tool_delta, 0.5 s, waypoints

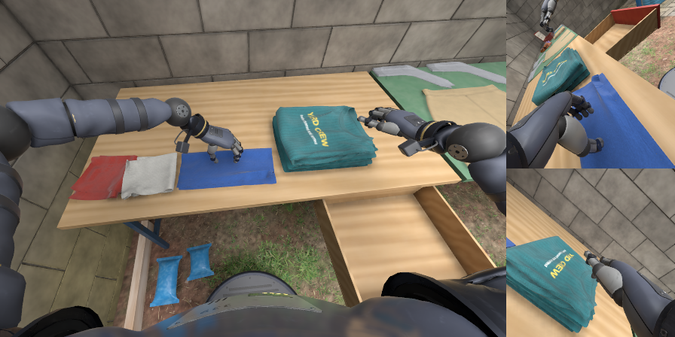R 352 409 396, -7 94 33, -20 -34 92, 0, tips 64 96 80, 23 80 105, 4 84 111, -13 79 105, -29 99 105. L -93 523 405, 0 100 0, -100 0 -9, 51, tips 15 -14 125, 21 -79 125, 4 -80 126, -12 -80 122, -28 -82 109. Base. Head -5 55. Camera 1371, 0 82 57, 100 0 0

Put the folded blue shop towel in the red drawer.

R501500500499501500500t499501499i500500500m500500500r500500500l500500500 L502500532500500501499t500501500m500500500r500500500l500500500 B500500500 E500500
